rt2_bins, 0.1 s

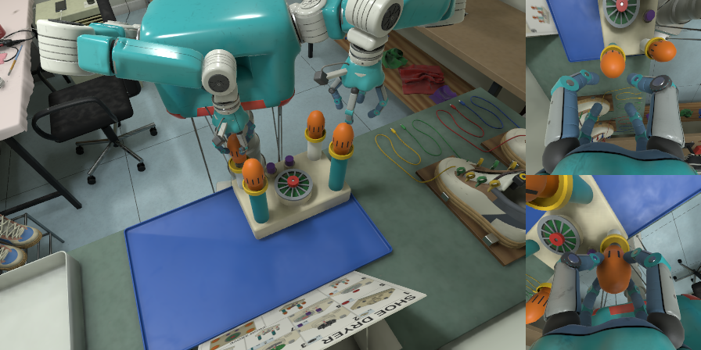R 358 24 1035, 0 0 -100, -88 -48 0, 41, tips 0 -26 122, 27 0 122, 0 29 122, -27 0 122. L 396 300 1142, 0 0 -100, -53 -85 0, 54, tips 0 34 123, 34 0 123, 0 -34 123, -34 0 123. Base. Camera 917 101 1631, -61 -2 -80, 8 99 -9

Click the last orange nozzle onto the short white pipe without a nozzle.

0 128 127 127 128 128 128 203 128 128 128 128 128 128 128 128 128 128 128 128 128 128 128 128 128 128 145 128 128 128 128 128 128 128 128 128 128 128 128 128 128 128
